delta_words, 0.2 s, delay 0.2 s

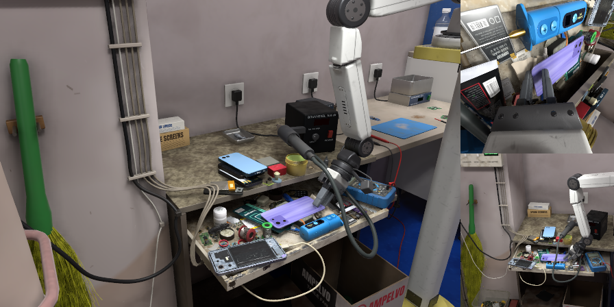R 233 488 792, -57 75 -33, -64 -66 -39, 15. Camera 1117, -1 39 92, 100 2 0

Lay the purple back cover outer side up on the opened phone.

R up 7 away 1 tipnear 1 close 5
